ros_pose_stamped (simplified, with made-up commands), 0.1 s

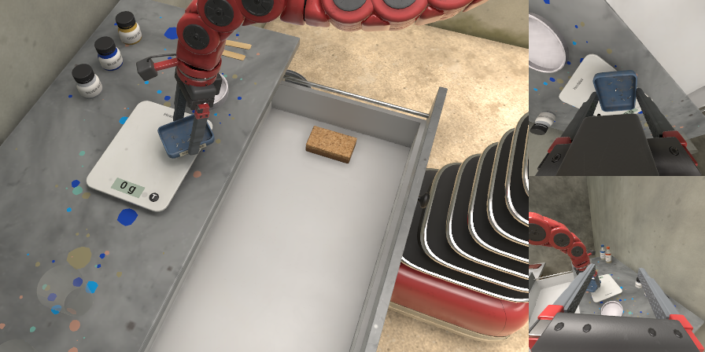R 624 67 505, 47 88 -7, 87 -48 -9, 80. L 624 352 281, 21 22 -95, -73 69 -1, 69. Camera 275 779 983, 22 -47 -85, -93 -37 -3
right_pose: {position: {x: 0.6245, y: 0.0673, z: 0.5049}, orientation: {x: -0.646, y: -0.346, z: -0.568, w: 0.376}}
right_gripper: {position: 0.0800}
left_pose: {position: {x: 0.6241, y: 0.3516, z: 0.2809}, orientation: {x: -0.393, y: 0.907, z: 0.058, w: 0.141}}
left_gripper: {position: 0.0692}

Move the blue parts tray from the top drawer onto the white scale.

right_pose: {position: {x: 0.6247, y: 0.0667, z: 0.5048}, orientation: {x: -0.645, y: -0.345, z: -0.568, w: 0.376}}
left_pose: {position: {x: 0.6626, y: 0.3585, z: 0.2690}, orientation: {x: -0.345, y: 0.926, z: 0.054, w: 0.146}}
left_gripper: {position: 0.0647}
